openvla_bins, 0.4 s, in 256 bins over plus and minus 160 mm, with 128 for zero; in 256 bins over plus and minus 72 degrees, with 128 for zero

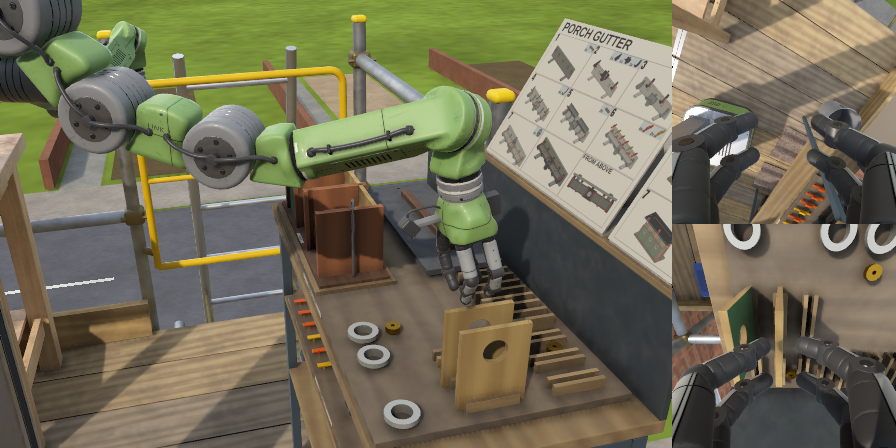R 194 87 973, 18 86 47, -28 -42 87, 21, tips 18 -19 146, 18 19 147, -18 19 146, -18 -19 147. L -512 -230 1796, 2 90 43, 75 -30 59, 46, tips 18 31 146, 18 -31 147, -18 -31 147, -18 31 147. Base. Camera 685, -2 -90 -43

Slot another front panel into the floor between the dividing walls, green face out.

129 138 129 129 130 129 44 128 128 128 128 128 128 128 128 128 128 128 128 128 128 128 128 128 128 94 128 128 128 128 128 128 128 128 128 128 128 128 128 128 128
